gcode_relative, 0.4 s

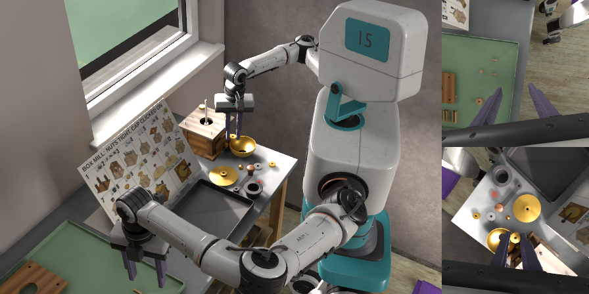R 416 -282 141, 1 -1 -100, 96 27 1, 24. L 470 400 227, 0 0 -100, -100 3 0, 64. Base. Camera 137 1009 1215, 18 -74 -65, -97 -24 0

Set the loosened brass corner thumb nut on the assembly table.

T1 G91 G1 X-84.0 Y23.8 Z-34.4 A0.2 B-0.2 C-22.3 S0.0
